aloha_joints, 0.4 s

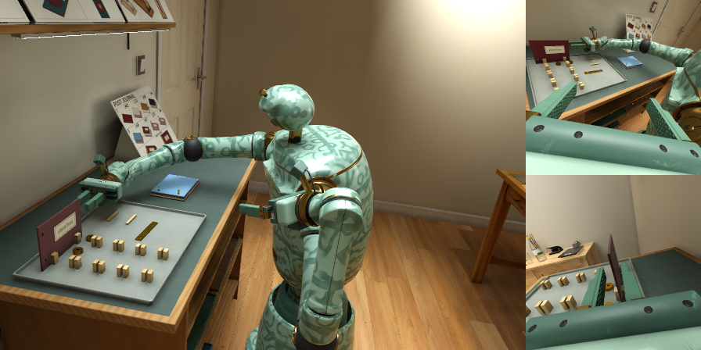R joints 99 22 -92 61 -2 35 -113, 737 24 98, 35 93 -3, 93 -35 -1, 25. L joints 38 47 63 137 -92 130 -41, 301 307 245, 46 -83 -32, -87 -49 1, 110. Torso joints 163. Base. Camera 520 1095 632, -23 -90 -37, -97 21 11
[0.668, 0.820, 1.103, 2.394, -1.614, 2.271, -0.707, 1.00, 1.722, 0.376, -1.606, 1.060, -0.037, 0.612, -1.971, 0.23, 0.163, 0.000, 0.000, 0.000]

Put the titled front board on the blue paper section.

[0.668, 0.820, 1.103, 2.394, -1.614, 2.271, -0.707, 1.00, 1.678, 0.259, -1.593, 0.911, -0.061, 0.638, -2.006, 0.23, 0.163, 0.000, 0.000, 0.000]
